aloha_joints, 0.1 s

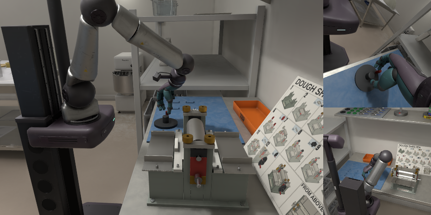R joints 41 36 61 109 5 64 -110, 376 124 79, 0 0 -100, -58 82 0, 40, tips 15 19 124, 24 74 126, 6 74 125, -10 40 66, -21 39 60. Torso joints 575. Base. Camera 450 -843 439, -9 94 -34, 100 8 -2
[0.719, 0.622, 1.057, 1.903, 0.087, 1.121, -1.929, 0.42, 0.015, 0.019, 0.124, 0.024, 0.074, 0.126, 0.006, 0.074, 0.125, -0.010, 0.040, 0.066, -0.021, 0.039, 0.060, 0.575, 0.000, 0.000, 0.000]

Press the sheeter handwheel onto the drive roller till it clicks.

[0.704, 0.642, 1.042, 1.906, 0.075, 1.100, -1.928, 0.41, 0.015, 0.019, 0.124, 0.024, 0.074, 0.125, 0.006, 0.074, 0.125, -0.010, 0.040, 0.065, -0.021, 0.039, 0.060, 0.575, 0.000, 0.000, 0.000]
